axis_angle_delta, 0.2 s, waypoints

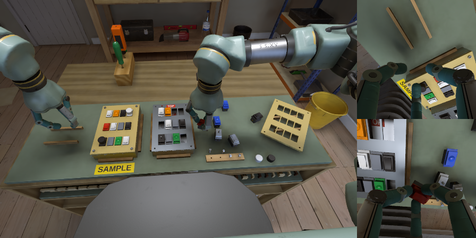R 437 -107 122, 0 0 -100, -42 -91 0, 19, tips 0 -16 145, 16 8 146, -16 8 146. L 446 325 148, 0 0 -100, 100 -1 0, 37, tips 0 27 146, 23 -14 147, -23 -13 147. Base. Head -4 52. Camera 100 -4 577, 61 -4 -79, -7 -100 0

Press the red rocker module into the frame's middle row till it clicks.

right position: 0.8 2.5 0.3; rotation: 0.03 -0.04 -1.00 12.3; gripper: 0.4; thumb: 0.0 0.6 -0.3; index: -1.1 -0.5 -0.5; middle: 1.0 -0.5 -0.5
left position: 0.0 0.0 0.0; rotation: -0.36 0.91 -0.19 0.1; gripper: 3.7; thumb: 0.0 0.0 0.0; index: -0.1 0.0 0.0; middle: 0.0 0.0 0.0
base: 0.0 0.0 0.0
